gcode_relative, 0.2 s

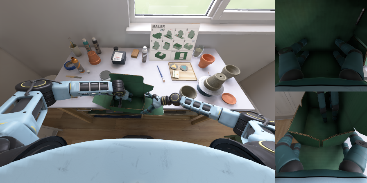R 379 -39 783, 9 86 -50, 100 -10 0, 112, tips 19 -75 125, 19 75 125, -19 67 129, -19 -67 129. L 428 103 771, 22 -2 -98, 10 100 0, 70, tips 18 43 131, 19 -43 131, -19 -43 131, -19 43 131. Base. Head 1 59. Camera 117 -1 1395, 51 1 -86, 1 -100 0

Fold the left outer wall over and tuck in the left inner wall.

T1 M100 (thumb) 0.0 -2.5 -0.9
T1 M100 (index) 0.5 4.4 -1.4
T1 M100 (middle) 0.0 4.5 -1.2
T1 M100 (ring) 0.0 -4.3 -1.1
T2 G91 G1 X0.0 Y0.0 Z0.0 A0.0 B0.0 C0.0 S68.8
